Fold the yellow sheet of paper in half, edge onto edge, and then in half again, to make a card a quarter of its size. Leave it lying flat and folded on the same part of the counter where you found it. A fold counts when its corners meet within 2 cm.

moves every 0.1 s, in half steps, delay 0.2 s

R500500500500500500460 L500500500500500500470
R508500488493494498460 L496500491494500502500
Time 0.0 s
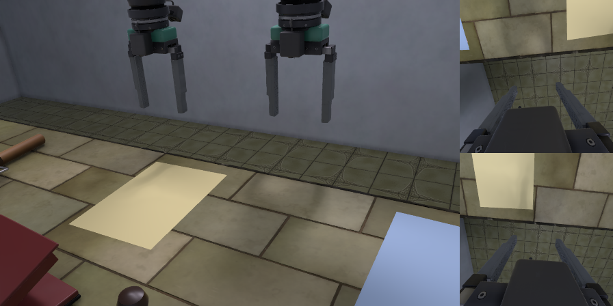C525 R468564428500600500413500550080e494460463 L529564406500600500413500550080e562454422

R523500470481486495460 L490500474482502505500
R535498457472480494461 L485498461475502507500
R539494451467478493500 L483494455469504510500
R538490449467476493500 L480490454470502512500
R536484450466476496500 L480486459470502512500
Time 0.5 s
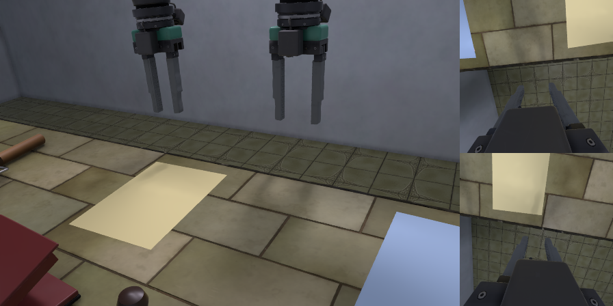C525 R473564422504599486409509540024e498462467 L526564400496599487414503551050e566457425

R534478450465476498500 L476480460471502513500
R533474453464478501500 L477476462471502513500
R532470455464478501500 L477472464472502515500
R530466454463480504500 L476468466472502517500
R528460457464480505500 L477464468474502516500
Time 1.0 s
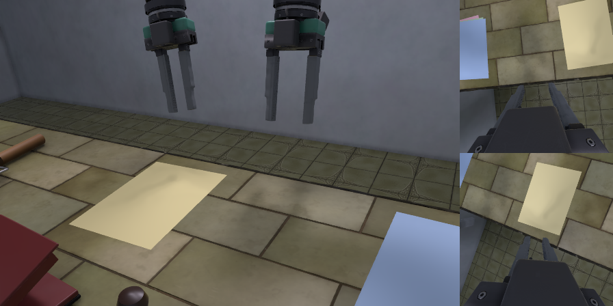C525 R481559411510592462403518519024e503466474 L521559391486593466414506551050e572461429

R527456459464480507500 L478458470474502516500
R526450462465482509500 L477454473473502519500
R526446467463484510500 L478450476473502519500
R525442469462484513500 L479448478476502520500
R522438472462484513500 L478444481476502520500
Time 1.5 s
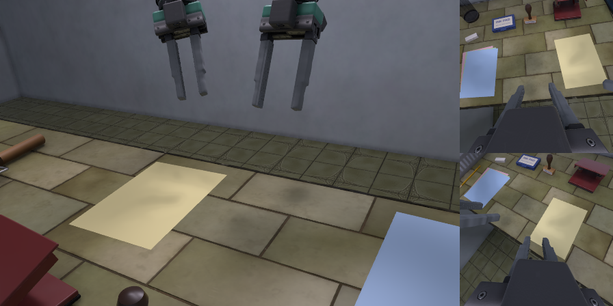C525 R487549402512579440401514500024e509468482 L516550384473581448414505551050e580465434

R520434473463486514500 L478440483476502522500
R518430476463488514500 L480436486476504522500
R514444482471492513500 L486450491481502518500
R507468491 L492472495
R501488497494498502500
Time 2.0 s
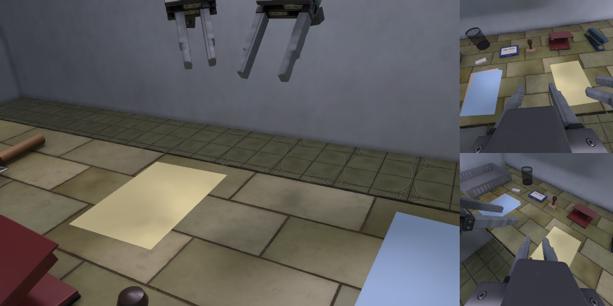C525 R491534396511561421401501487024e515469490 L512537381461566436415500553050e587467437

R500498500 L499498498
hold
hold
R500500500 B501496500
B503484500
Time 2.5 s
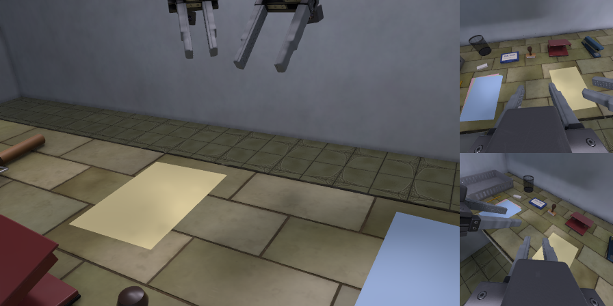C525 R492533396511559420401500486024e515469490 L511535380460564435415500553050e587467437

B506469500
B509455500
B511446499
B512443499
B511446499
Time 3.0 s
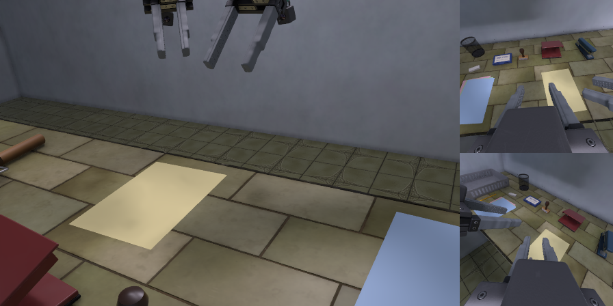C525 R475533401511559420401500486024e498469496 L494535386459564435415500553050e571467443

B509453500
B507465500
B504480500
hold
hold
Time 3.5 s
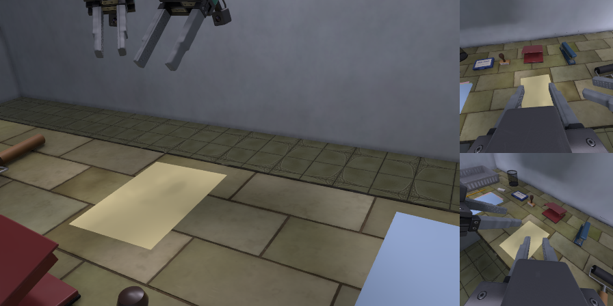C525 R453533409511559420401500486024e477469503 L472535393459564435415500553050e549467450

hold
hold
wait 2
R500502500 L500502500
R500510500e500510500 L500510500e500510500
R500522500e500524500 L500522500e500524500
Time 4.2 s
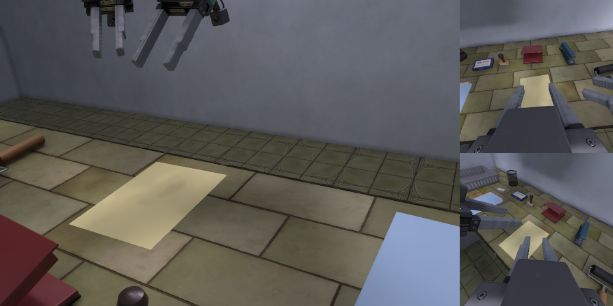C525 R454533409511559420401500486024e477469503 L473535393459564435415500553050e549467450

R500536500e500540500 L500538500e500540500
R500550500e499548498 L500550500e498548501
R500562500e496550495 L500560500e495550498
R500562500e496550495 L500560500e493548498
R500554500e499548496 L500556500e496548500
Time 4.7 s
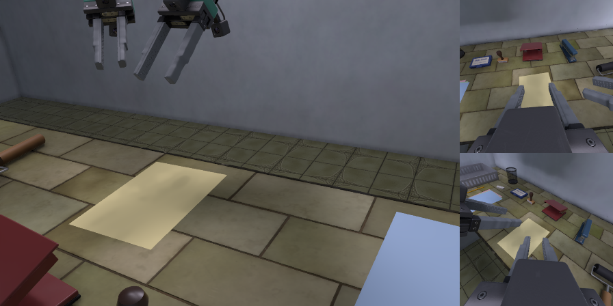C525 R454540409511559420401500486024e477477503 L473543393459564435415500553050e549475450

R500550500e500548500 L498552501e497548499
R500550500e500550500 L500550500e500550500
R500548500e501550502 L500546500e503550501
R500548500e500550500 L500546500e503550501
R500548500e500550500 L500548500e500550500
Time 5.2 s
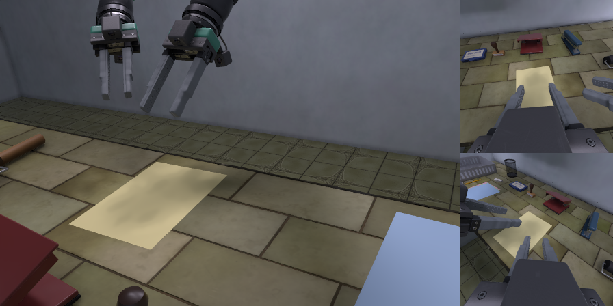C525 R453553409511559420401500486024e477488502 L473555393459564435415500553050e548486450

R500548500e500550500 L500550500e500550500
R500548500e501550502 L500548500e500550500
R500548500e500550500 L500548500e500550500
R500550500e500550500 L500550500e500550500
R500550500e500550500 L500550500e500550500
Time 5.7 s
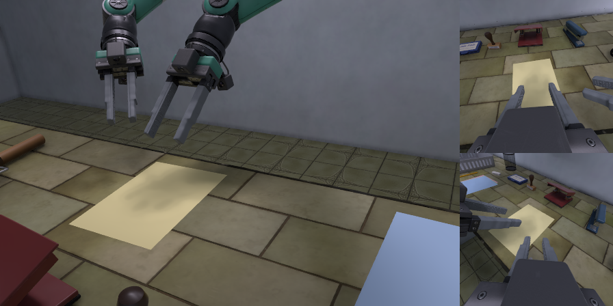C525 R453564409511559420401500486024e477499502 L473566393459564435415500553050e549498450

R500548500e500550500 L500548500e500550500
R500542500e501550504 L500542500e503550501
R500532500e504544505 L500532500e507546502
Re504528505 L500518500e505530502
hold
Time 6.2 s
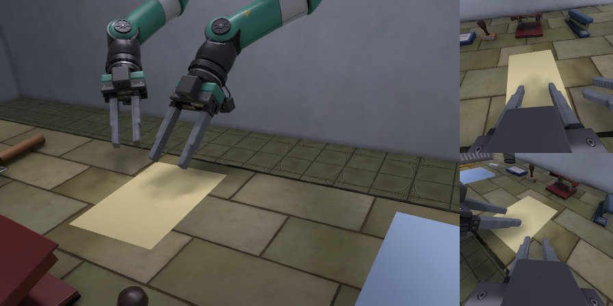C525 R453574409511559420401500486024e477511503 L473577393459564435415500553050e549509450

hold
hold
L500502500
L502506499
L502512499
L504514499
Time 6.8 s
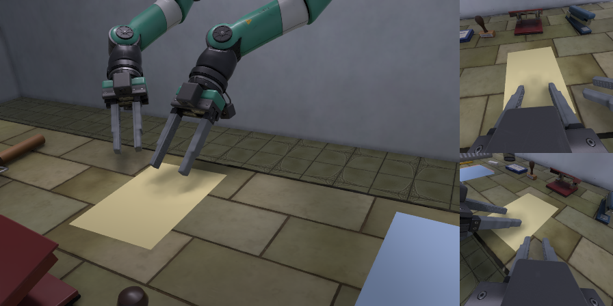C525 R453576409511559420401500486024e477512503 L473578393459564435415500553050e549510450

L504514499
L504514499
L502514499
L502514499
L500514500
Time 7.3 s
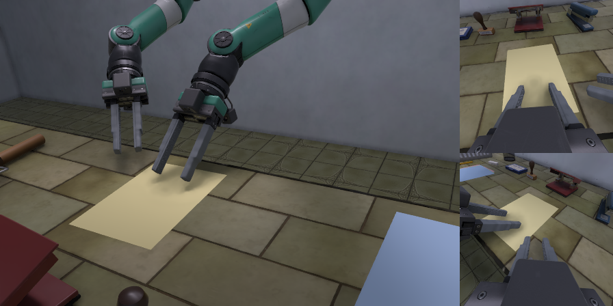C525 R453576409511559420401500486024e477512503 L474581393459564435415500553050e548510449

L500514500
L503500501
L503500501
hold
hold
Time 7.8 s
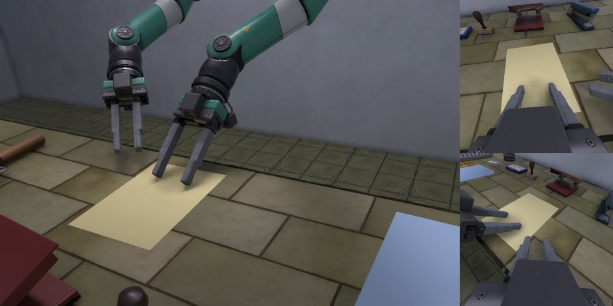C525 R453576409511559420401500486024e477512503 L474582393459564435415500553050e548510449

hold
hold
L502504499
L503506501500504500500
L511508506501516497500
L521508511501530497500
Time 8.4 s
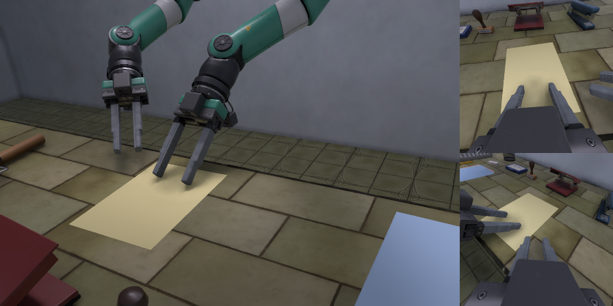C525 R453576409511559420401500486024e477512503 L474582392459564435415500553050e548510449

L530508516502540499500
L535508519502542499500
L533508519502540499500
L530508516501536497500
L529508514501534497500
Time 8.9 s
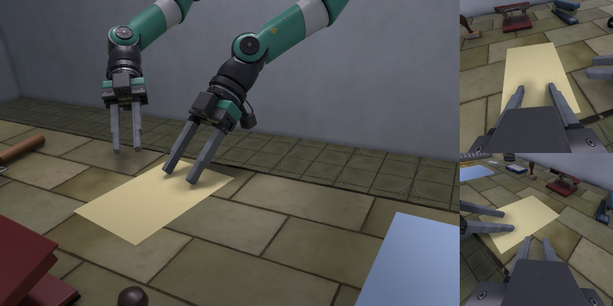C525 R453576408511559420401500486024e477512503 L478582395445564447431500572050e560512452

L527508515501532497500
L527508515502532499500
L529508519502536499500
L529508521502540499500
R506514498504494500500 L533508524500544500500
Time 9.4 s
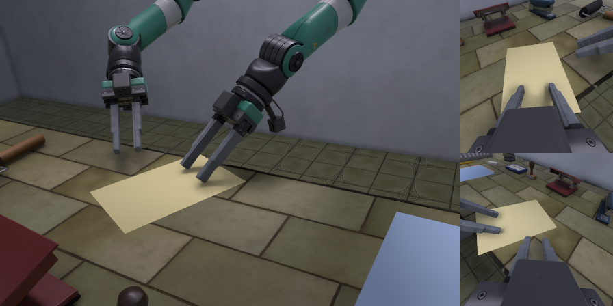C525 R453576408511559420401500486024e477512503 L483582397433564463451500587050e565512455

R512536491509484501500 L533508524500546500500
R512544487510482503500 L527506520502536499500
R510536492507488502500 L516506513501522497500
R504522500
hold
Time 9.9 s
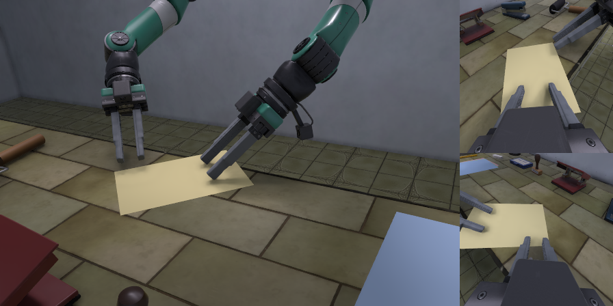C525 R455581407517562423402500478024e473511497 L489582401424563484480500598050e565512454

hold
hold
L502494506
L505484509500498500490
L523476521500490504490
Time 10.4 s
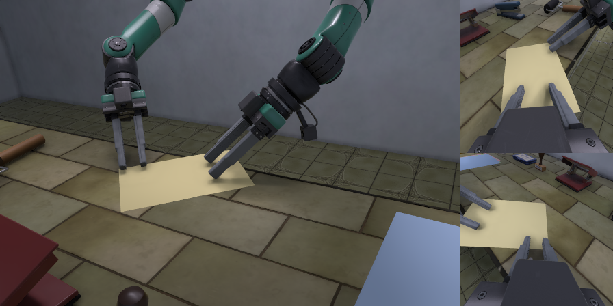C525 R455582407518562424403500477024e473511497 L490582401425564486482500598050e565512455

L546482536497484510460
L565494557498486511460
L571506567497492510473
L566530565499498503500
L551552553501500497500
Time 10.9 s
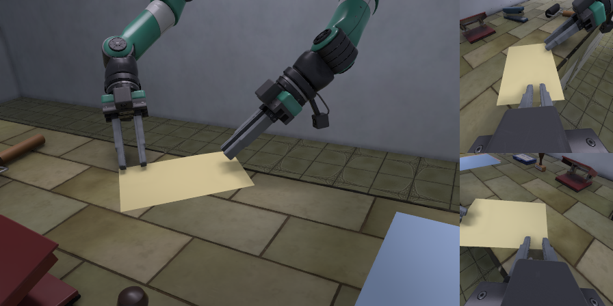C525 R455582407518562424403500477024e473511497 L500580410422560479474500596000e572510469

L524568529502500493500
L495568510503500490500
L462550491503500490500
L440522484
L446482487
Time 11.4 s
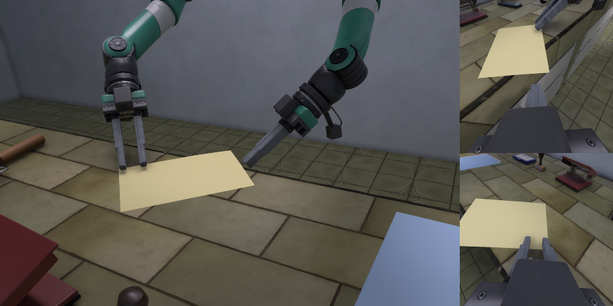C525 R455582407518562424403500477024e473511497 L503592416425563479474500596000e571511467

L465450492
L487434499
L497434497499500503512
L502452489
L504470477500500504523
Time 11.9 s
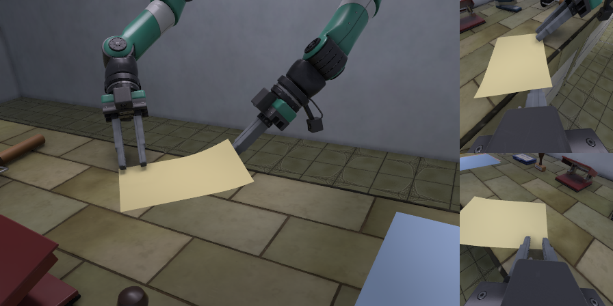C525 R455582407518562424403500477024e473511497 L496583414426564479474500596000e574510467

L503482469500500504500
L504486466500500504518
L504486466499500503500
L506486466499500503512
L504486466499500503500
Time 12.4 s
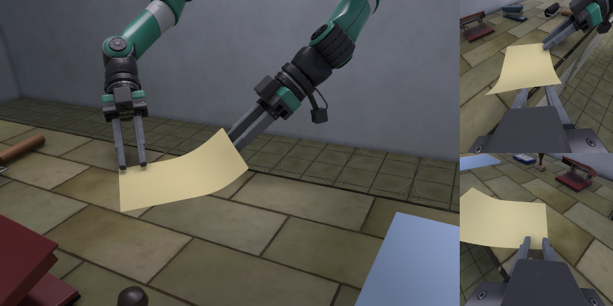C525 R455582407518562424403500477024e473511497 L497578408424562479474500596034e572511466

L503486469499500503500
L493478475499500503500
L478466483500500504500
L461452487498500505500
L443444486498500505500
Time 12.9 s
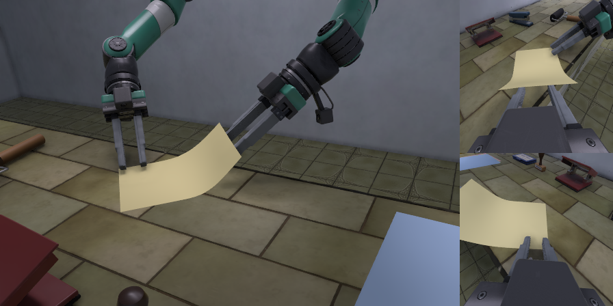C525 R455582407518562424403500477024e473511497 L496573401423560479474500596046e569511464

L424446480
L412456476
L407476476502500499500
L410496477
L417520479502500495500
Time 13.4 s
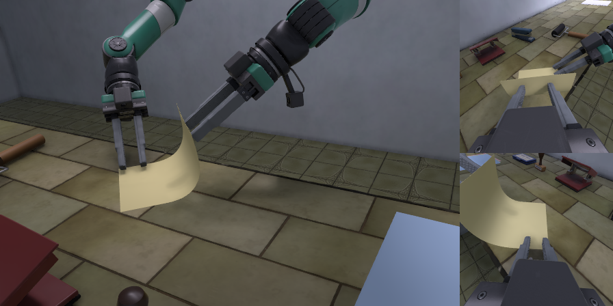C525 R455582407518562424403500477024e473511497 L479563397422558478474501596046e565512456

L426538481503500490500
L440554484502500489500
L453562488503500490500
L469560493502500493500
L481552496
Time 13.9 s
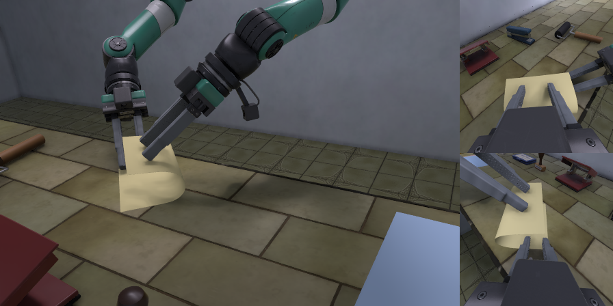C525 R455582407518562424403500477024e473511497 L463572392425563479474500596046e552510443

L493544498
L497536499
L500530500
R501504502 L502524499
R501500502
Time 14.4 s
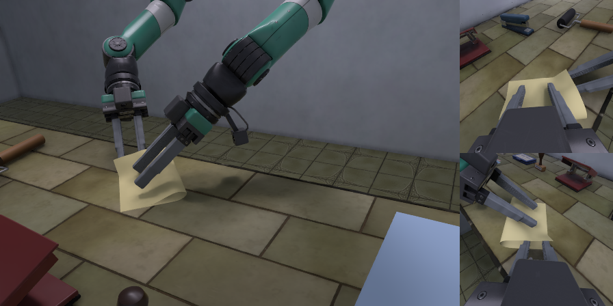C525 R455582407518562424403500477024e473511497 L460581392426564480474500596046e545507437

R500494504
R492492524499508498500
R484490543497516499476
R482482537493522498500
R487474511491520499500
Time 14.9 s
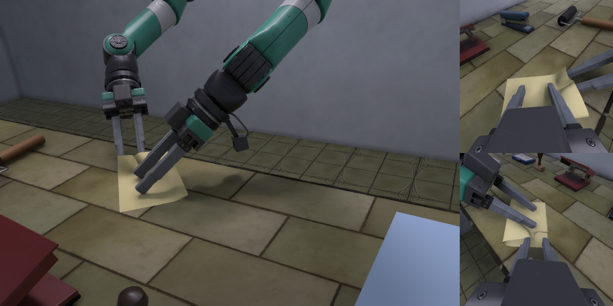C525 R454581410515562423402500481024e475512500 L460582391426564480474500596046e544507436

R493478477494514500500
R501494459500508500500
R503514463506502500500
R505528479509500501500
R502528495
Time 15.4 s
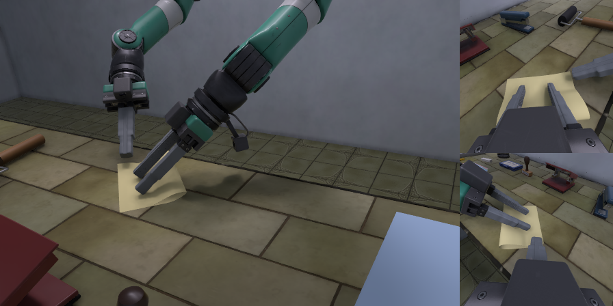C525 R452579407507561421400500491000e476512501 L460582391426564479473500596046e544507436

R502522499 L501502504
L503490503
L506472504500500500524
L521452509499500503500
L534442515498500507500
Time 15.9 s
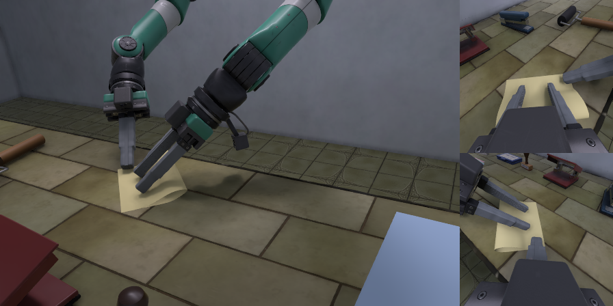C525 R453582406507562422400500491000e475512499 L461581392426564480474500596050e546508438

L548454520498500507500
L553476520498500507500
L543506516500500500500
L525528510500500496500
L510536505502500493500
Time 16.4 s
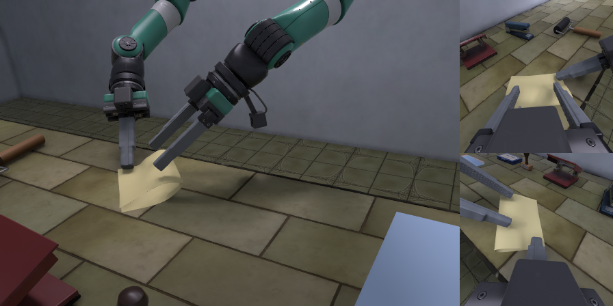C525 R453582406507562422400500491000e475512499 L470573396424561479473500596070e558511448

L503536501502500495500
L501532502
L500530500
L500524500499500498500
L502518499
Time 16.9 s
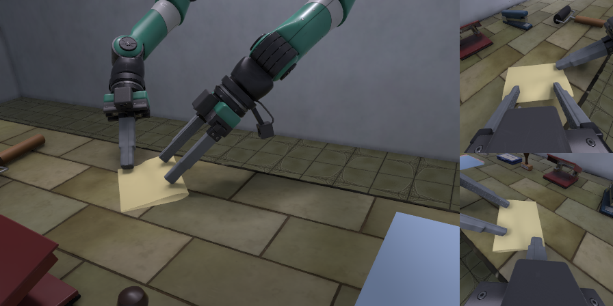C525 R453582406507562422400500491000e475512499 L471581396426564480474500596070e555511445

L503490501500500500500
R501500502 L508466503500500504490
R501478502497498499500 L535464512498494505490
R504454500496496500532 L568476521498490507490
R524454489496492500500 L590488527498486507462
